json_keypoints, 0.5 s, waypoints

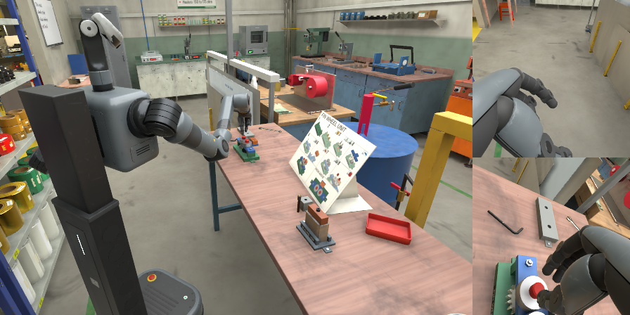R 724 -135 949, 1 0 -100, 95 32 1, 20, tips 17 29 123, 25 65 125, 6 66 124, -13 42 58. L 412 537 937, 50 -38 -78, -51 -86 9, 36, tips 17 -10 123, 27 -82 125, 6 -44 75, -13 -40 66. Base. Camera -499 -845 1485, 76 47 -44, 52 -86 -3
{"right": {"points": [723.0, -134.7, 1069.4, 704.9, -141.0, 949.3, 742.7, -128.1, 949.5], "thumb": [16.7, 28.9, 122.9], "index": [25.2, 65.2, 124.5], "middle": [5.6, 65.5, 124.4], "ring": [-13.4, 41.8, 58.3]}, "left": {"points": [352.3, 581.9, 1030.4, 397.6, 512.5, 939.2, 426.2, 560.9, 934.0], "thumb": [16.7, -9.9, 123.5], "index": [26.8, -82.3, 125.1], "middle": [5.6, -43.5, 74.5], "ring": [-13.1, -40.1, 66.3]}, "base": [0.0, 0.0, 0.000]}

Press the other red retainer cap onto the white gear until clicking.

{"right": {"points": [723.3, -134.6, 1079.4, 703.6, -141.4, 959.3, 743.9, -127.7, 959.5], "thumb": [16.6, 27.4, 123.9], "index": [25.2, 66.2, 124.5], "middle": [5.6, 65.6, 124.4], "ring": [-13.4, 40.6, 65.4]}, "left": {"points": [351.7, 582.4, 1030.7, 396.3, 513.1, 938.8, 425.6, 561.9, 934.0], "thumb": [16.6, -9.6, 123.2], "index": [27.3, -83.0, 125.1], "middle": [5.6, -44.4, 73.8], "ring": [-13.3, -39.9, 66.2]}}
